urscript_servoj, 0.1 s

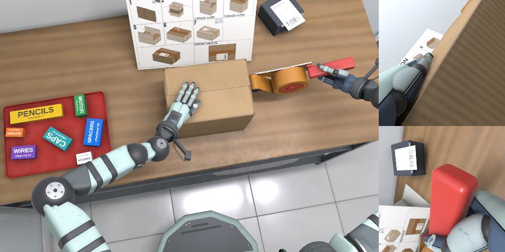R joints 114 70 40 74 5 -35 58, 603 -421 221, 61 79 2, 32 -23 -92, 15, tips 13 26 104, 18 52 104, 3 56 104, -10 51 101. L joints 96 32 59 107 3 35 -74, 560 3 146, 36 -24 -90, -74 51 -43, 23, tips 41 -89 62, 22 -120 81, 4 -129 86, -15 -122 82. Torso joints 782. Base. Camera 231 59 1222, 25 -5 -97, -18 -98 1
servoj([1.9871, 1.2266, 0.6984, 1.2952, 0.0933, -0.6077, 1.0055]) # right
rq_move(207) # right
set_thumb([0.013, 0.026, 0.104]) # right
set_index([0.018, 0.052, 0.104]) # right
set_middle([0.003, 0.056, 0.104]) # right
set_ring([-0.010, 0.051, 0.101]) # right
servoj([1.6673, 0.5597, 1.0378, 1.8624, 0.0607, 0.6118, -1.2906]) # left
rq_move(181) # left
set_thumb([0.041, -0.089, 0.062]) # left
set_index([0.022, -0.120, 0.081]) # left
set_middle([0.004, -0.129, 0.086]) # left
set_ring([-0.015, -0.122, 0.082]) # left
set_torso([0.782])
set_base([0.000, 0.000, 0.0000])

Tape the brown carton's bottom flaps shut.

servoj([2.0325, 1.2275, 0.6938, 1.3061, 0.1324, -0.6158, 1.0116]) # right
rq_move(255) # right
set_thumb([0.018, 0.050, 0.093]) # right
set_index([0.017, 0.040, 0.100]) # right
set_middle([0.004, 0.044, 0.100]) # right
set_ring([-0.010, 0.047, 0.100]) # right
servoj([1.6633, 0.5488, 1.0346, 1.8442, 0.1060, 0.5926, -1.2647]) # left
rq_move(229) # left
set_thumb([0.039, -0.088, 0.064]) # left
set_index([0.022, -0.115, 0.087]) # left
set_middle([0.004, -0.122, 0.094]) # left
set_ring([-0.014, -0.119, 0.085]) # left
set_base([0.000, 0.000, -0.0003])
